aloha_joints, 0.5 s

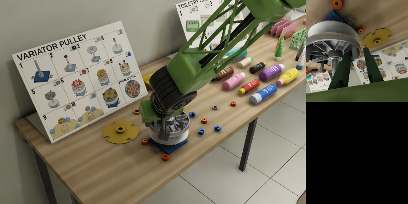R joints -9 40 105 -67 23 101, 941 59 898, 46 -28 -84, 52 85 0, 31. Torso joints 567. Base. Camera 486 640 1495, 50 -64 -58, -79 -62 0
[-0.165, 0.690, 1.835, -1.172, 0.396, 1.770, 0.29, 0.567, 0.000, 0.000, 0.000]

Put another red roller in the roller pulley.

[-0.245, 0.652, 1.929, -1.349, 0.545, 2.155, 0.27, 0.567, 0.000, 0.000, 0.000]
